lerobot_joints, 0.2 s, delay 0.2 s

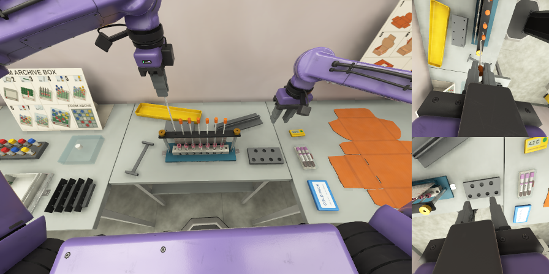R joints 140 57 41 108 -39 -95 66, 477 -297 222, 0 0 -100, 0 -100 0, 37. L joints 131 30 75 91 -15 -119 7, 471 101 374, 0 1 -100, -100 2 0, 11. Torso joints 805. Base. Head -3 56. Camera 120 -4 649, 56 -3 -83, -5 -100 0
{"right_j1.pos": 140.3, "right_j2.pos": 56.8, "right_j3.pos": 41.3, "right_j4.pos": 108.2, "right_j5.pos": -38.8, "right_j6.pos": -94.8, "right_j7.pos": 66.4, "right_grip.pos": 39, "left_j1.pos": 130.8, "left_j2.pos": 30.3, "left_j3.pos": 75.0, "left_j4.pos": 91.0, "left_j5.pos": -15.0, "left_j6.pos": -119.2, "left_j7.pos": 7.0, "left_grip.pos": 12, "t1.pos": 805.0, "forward.pos": 0.0, "left.pos": 0.0, "turn_left.pos": 0.0, "pan.pos": -2.7, "tilt.pos": 56.1}

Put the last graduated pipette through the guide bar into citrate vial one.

{"right_j1.pos": 140.2, "right_j2.pos": 56.8, "right_j3.pos": 41.3, "right_j4.pos": 108.2, "right_j5.pos": -38.8, "right_j6.pos": -94.8, "right_j7.pos": 66.4, "right_grip.pos": 39, "left_j1.pos": 130.2, "left_j2.pos": 30.9, "left_j3.pos": 74.8, "left_j4.pos": 92.6, "left_j5.pos": -16.3, "left_j6.pos": -117.7, "left_j7.pos": 6.9, "left_grip.pos": 8, "t1.pos": 805.0, "forward.pos": 0.1, "left.pos": 0.0, "turn_left.pos": 0.0, "pan.pos": -2.7, "tilt.pos": 56.0}
